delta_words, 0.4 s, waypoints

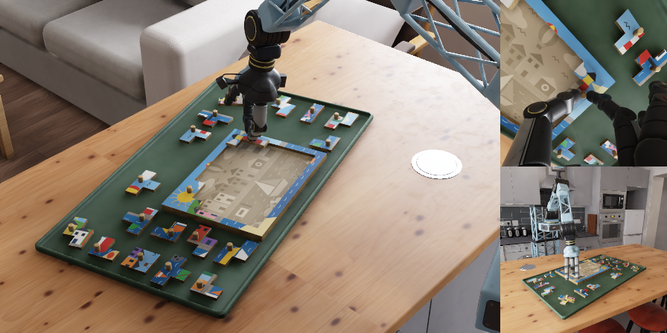R -25 1097 1688, -15 99 3, -25 -6 97, 9, tips 0 -17 176, 30 116 164, 0 15 178, -30 116 164. Base. Camera 1160, -1 58 81, 100 3 0

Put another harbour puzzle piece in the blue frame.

R right 4 down 2 away 3 tipnear 2 ccw 1 close 4t500501500i500501499m500497499r500501499 B500500500
